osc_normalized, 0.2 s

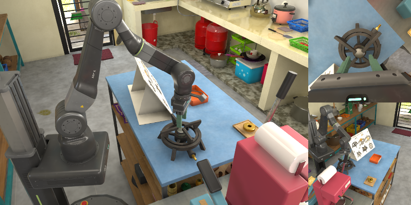R 512 55 138, 0 0 -100, -44 -90 0, 56. Base. Camera 374 -816 839, 2 82 -57, 100 -5 -3

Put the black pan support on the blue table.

[-0.002, 0.003, -0.109, 0.000, 0.000, 0.000, -0.02, 0.000, 0.000, 0.000]
